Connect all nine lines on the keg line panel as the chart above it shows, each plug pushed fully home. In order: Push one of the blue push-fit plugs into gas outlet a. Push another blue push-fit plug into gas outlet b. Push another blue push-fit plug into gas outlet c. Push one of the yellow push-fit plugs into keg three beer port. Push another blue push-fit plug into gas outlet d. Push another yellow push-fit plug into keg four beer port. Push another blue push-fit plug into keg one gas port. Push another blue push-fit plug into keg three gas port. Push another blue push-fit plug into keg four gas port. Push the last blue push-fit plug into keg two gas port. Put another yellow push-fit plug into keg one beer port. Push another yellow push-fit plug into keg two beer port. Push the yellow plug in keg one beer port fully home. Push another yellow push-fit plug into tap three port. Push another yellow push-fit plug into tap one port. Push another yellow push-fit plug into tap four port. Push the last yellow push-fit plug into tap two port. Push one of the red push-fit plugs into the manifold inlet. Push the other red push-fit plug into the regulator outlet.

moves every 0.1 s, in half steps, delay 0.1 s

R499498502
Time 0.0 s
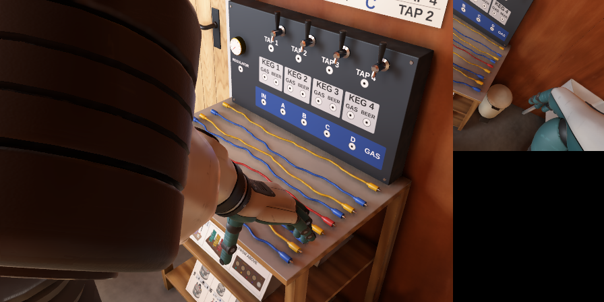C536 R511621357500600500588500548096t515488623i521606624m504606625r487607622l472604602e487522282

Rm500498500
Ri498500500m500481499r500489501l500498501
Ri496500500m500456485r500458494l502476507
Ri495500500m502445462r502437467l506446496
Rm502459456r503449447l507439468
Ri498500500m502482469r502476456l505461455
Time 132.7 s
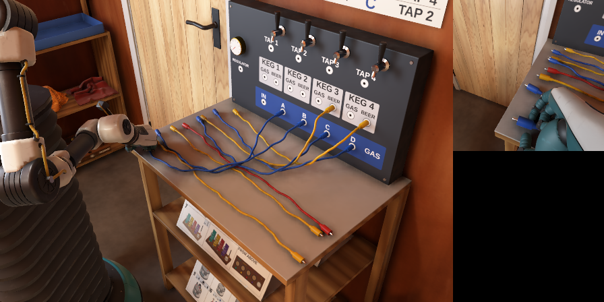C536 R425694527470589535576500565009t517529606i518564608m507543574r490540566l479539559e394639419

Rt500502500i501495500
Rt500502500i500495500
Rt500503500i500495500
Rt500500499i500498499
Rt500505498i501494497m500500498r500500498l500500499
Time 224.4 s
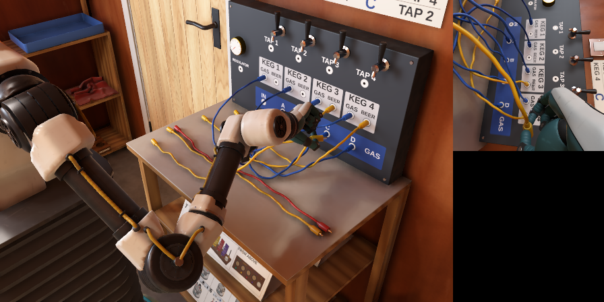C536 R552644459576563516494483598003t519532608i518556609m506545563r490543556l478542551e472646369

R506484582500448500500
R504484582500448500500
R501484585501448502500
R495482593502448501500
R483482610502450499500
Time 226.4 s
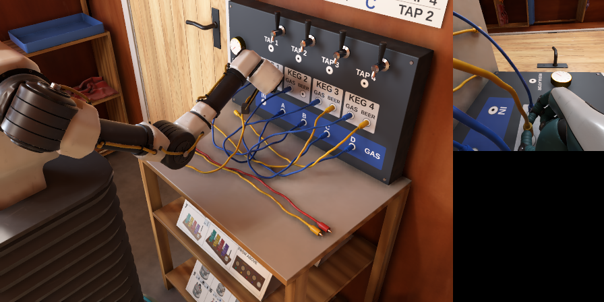C536 R530655548551564558436482575003t517533607i519557609m506545563r490543556l478542551e463643454

Rt499510494i502487492m500500499l500500499
Rt499506495i502489493
Ri501489494
Rt501506496i499490494
Rm500500501l500500501
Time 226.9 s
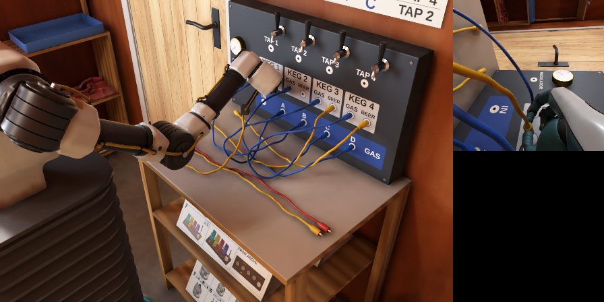C536 R531655548551563558437482575003t516533607i521556609m506545562r490543555l478542550e463643454

hold
hold
hold
hold
hold
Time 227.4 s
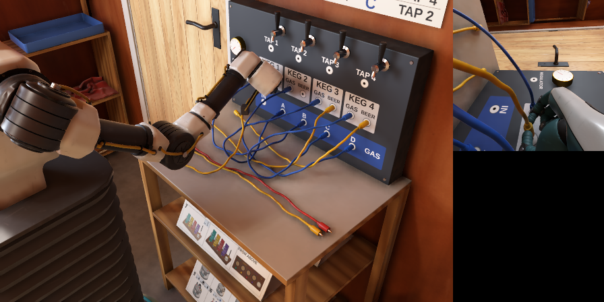C536 R531655548551563558437482575003t516533607i518557609m506545563r490543556l477542551e463643454

hold
hold
hold
hold
hold
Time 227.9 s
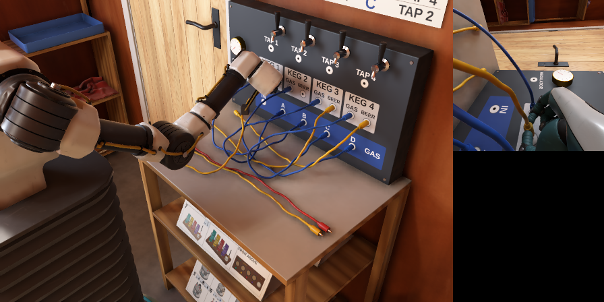C536 R531655548551563558437482575003t516533607i518557609m506545563r490543556l477542551e463643454

hold
hold
hold
hold
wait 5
R499494502497500503500t501507495i502489493l501500500
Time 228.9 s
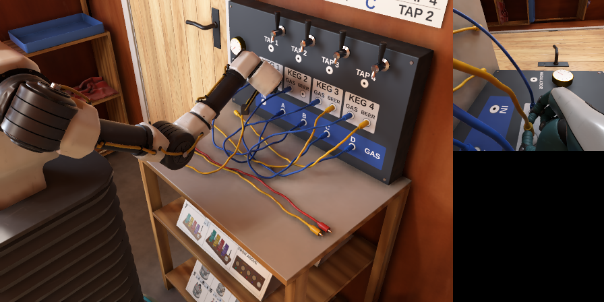C536 R531655548551563558437482575003t516533607i518556609m506545563r490543556l477542551e463643454

R499492504492498509500i502488493
R502492508
R504496505
R506498507
R508494506t503507496i495491494
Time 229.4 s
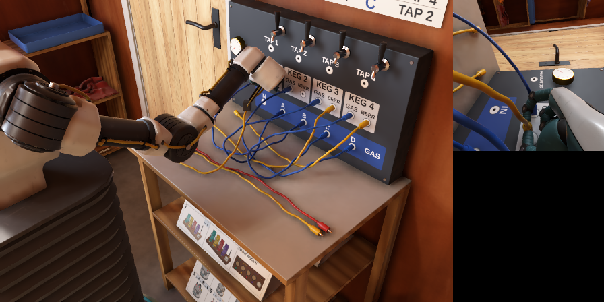C536 R531655549548567556437483575001t515534606i526554608m506545563r490543556l478542551e465639456

R508492506
R507492504
R507492504t503507496i498487492
Rt503510494i500485490
Rt502511494i500483489
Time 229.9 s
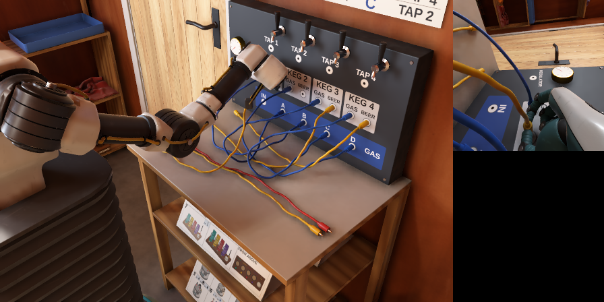C536 R532654550548568556436482575003t518534606i521558609m506545563r490543556l478542551e467636457

R508496500t501513492i503481487
Rt500515491i505479486
Rt500517490i505478484
Ri505478485
hold
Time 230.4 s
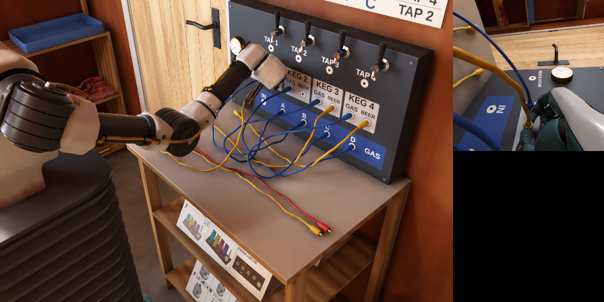C536 R532654551547568556436482575003t520534606i518558609m506545563r490543556l478542551e467636457

R511498497499498498500t500522487i506474480
R515500493499494498500t500523486i506473479
R517500495504490501500i506473478
R518500497512490507500i506473479
R518500499520494511500
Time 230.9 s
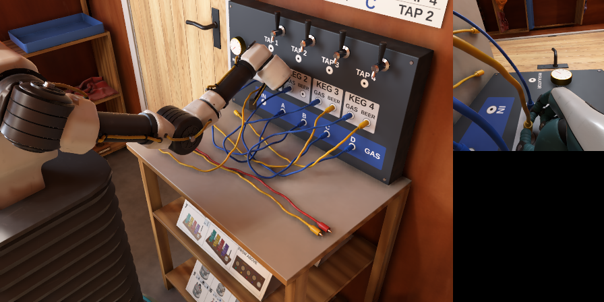C536 R532654550542566562432479570003t520534606i519558609m506545563r490543556l478542551e470633456

R518500499521496513500t501524484
R517502501512498507500
R512500505499496496500
R507498508488496487500
R509498510482496482500
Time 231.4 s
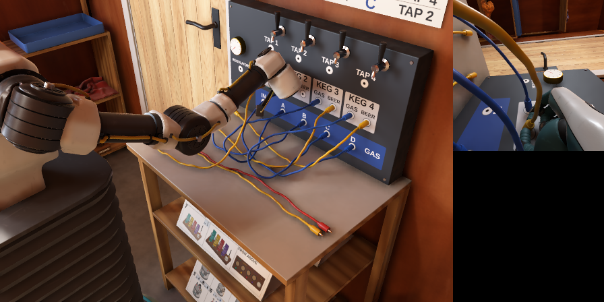C536 R534654550538564567429473565003t521534606i519558609m506545563r490543556l478542551e474631454

R512498511485496484500
R512500513491496490500
R512502511
hold
hold
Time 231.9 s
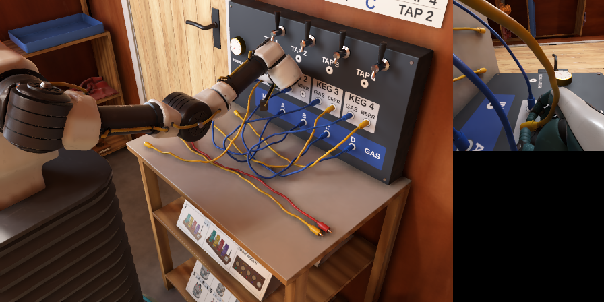C536 R536654551540566564426483565002t521534606i518558609m506545563r490543556l478542551e475625457

hold
R503498503500500500500
hold
hold
hold
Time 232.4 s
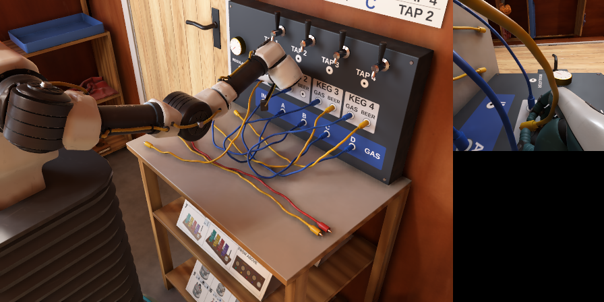C536 R536654552540565564426483565002t521534606i518557609m506545563r490543556l478542551e475625457

hold
Rt500525483
hold
hold
R498498499498502501500t500523484i506474481
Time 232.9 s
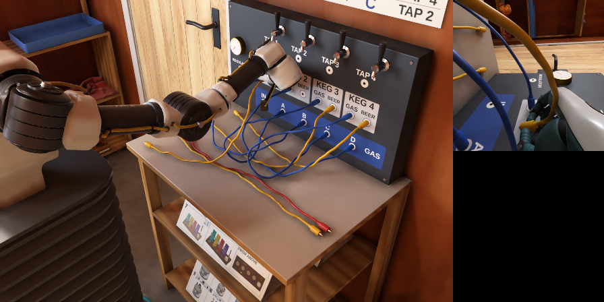C536 R536654552540565564426483564002t521534607i518557609m506545563r490543556l478542551e475625457

R492498494498504501500t500520488i505477485m500500499
R484500490498510501500t499515491i504481489
R478498488499516502500t499514492i504483490
R473496487501518502500t499510494i503486492
R478494490500516500500t499505497i502491495r500501499l500501499
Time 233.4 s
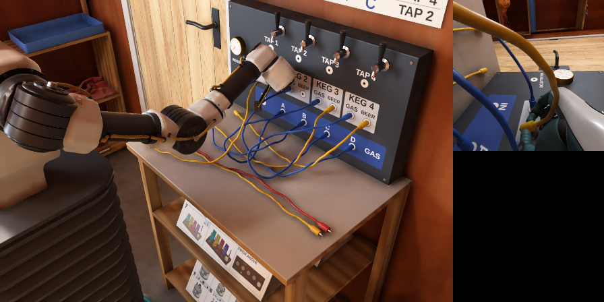C536 R534655550545566560431483570002t519533607i518557610m506545562r490543556l478542551e471633456

R486498494500510500500r500501500
Ri502492496m500500501r500500501l500500501
R498498499500502500500t499505497m500500502
Ri501492496l501499502
Rm500500502r500499501
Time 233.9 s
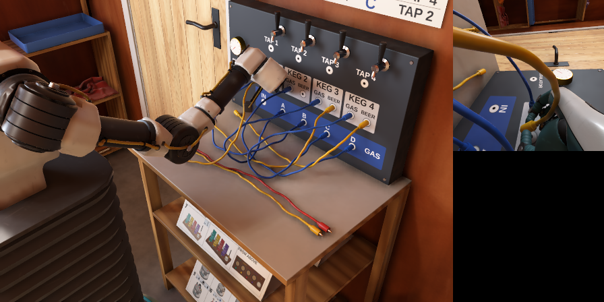C536 R532655548548566557436482574003t518533607i519557610m506545563r490543556l478542551e466639455

Rr500499501
Rm500499501
Rr500500501
Rt500504498l500499501
R496498501m500500501
hold
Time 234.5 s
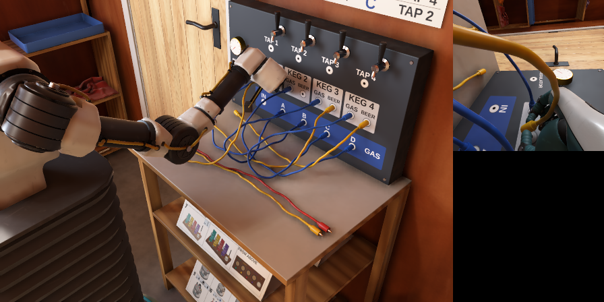C536 R532655548548566557436482574003t518533607i519556610m506544565r490542558l478541553e466640455

hold
hold
hold
hold
hold
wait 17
